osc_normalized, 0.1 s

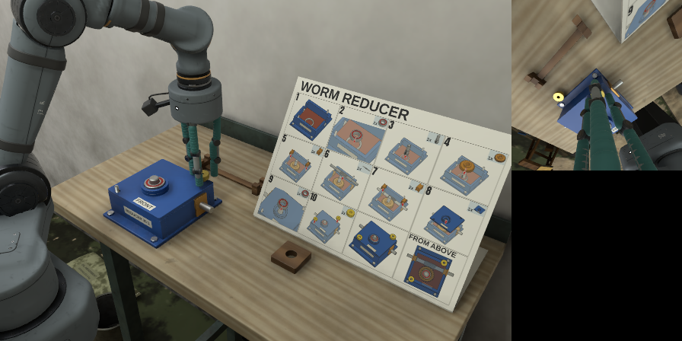R 485 16 82, 0 0 -100, 1 -100 0, 37. Camera -104 -605 629, 65 53 -54, 62 -78 -1

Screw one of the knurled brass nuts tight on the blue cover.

[0.000, 0.000, 0.000, -0.001, -0.001, 0.311, 0.43]
